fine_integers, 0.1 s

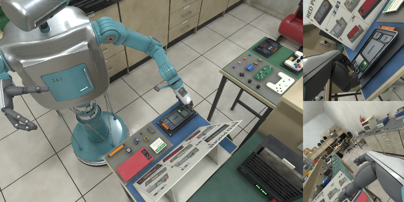R 449 -67 428, 47 85 -23, 84 -51 -19, 96, tips 15 -12 123, 21 106 124, 4 106 125. L 401 500 31, -7 25 -97, -96 -29 0, 1, tips 18 -35 107, 19 -58 108, 7 -44 74. Base. Camera 907 107 930, -54 22 -81, 40 91 -2
44874,-6698,42812,-18263,-8445,-12858,9600,1501,-1199,12308,2123,10562,12426,403,10632,12533,40072,49968,3070,-23808,17699,3079,63,1762,-3525,10676,1863,-5825,10810,667,-4352,7378,0,0,0

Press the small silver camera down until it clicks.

44868,-6697,42815,-18263,-8446,-12858,9600,1500,-1198,12309,2123,10560,12426,403,10630,12534,40523,49968,2874,-23652,17518,2892,41,1760,-3666,10664,1863,-5325,10810,664,-4363,7362,-3,-5,0
